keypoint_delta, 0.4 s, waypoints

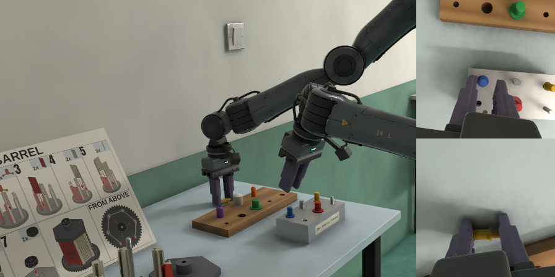R 6 476 1379, 1 100 0, 80 -1 60, 33. L 159 364 1125, -28 91 29, 73 0 69, 23. Base. Camera 490, -2 21 98, 100 7 0

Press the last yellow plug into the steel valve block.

R501493500490500493509500508 L500500500500500500500500500 B500500500
